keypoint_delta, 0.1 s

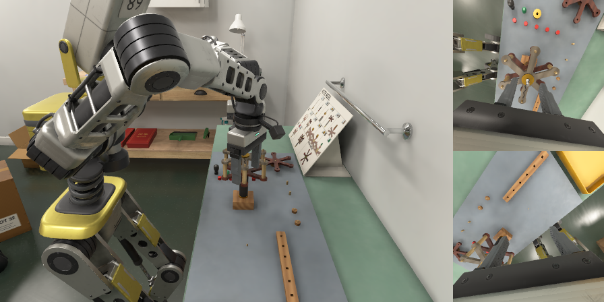R 50 372 641, -1 100 2, -55 1 -84, 85. L 58 374 839, 0 100 1, 100 0 -3, 44. Base. Camera 1386, 0 44 90, 100 0 0

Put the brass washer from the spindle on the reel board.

R500498502501500497502498496 L500500494500500498500500499 B500500500
